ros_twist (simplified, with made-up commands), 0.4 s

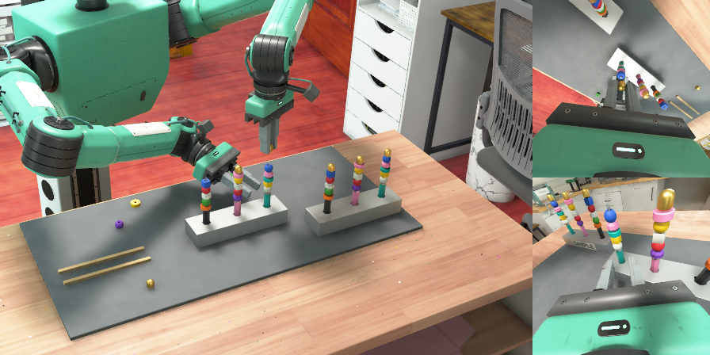R 596 24 77, 92 23 -31, 24 -97 -1, 27. L 636 34 201, 1 1 -100, 18 -98 -1, 15. Camera 1613 -985 1035, -58 60 -54, 70 71 4

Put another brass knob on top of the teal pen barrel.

right_twist: {linear: {x: 0.000, y: 0.000, z: 0.000}, angular: {x: 0.00, y: 0.00, z: 0.00}}
right_gripper: {position: 0.027}
left_twist: {linear: {x: 0.000, y: -0.005, z: -0.001}, angular: {x: -0.01, y: 0.00, z: 1.99}}
left_gripper: {position: 0.012}
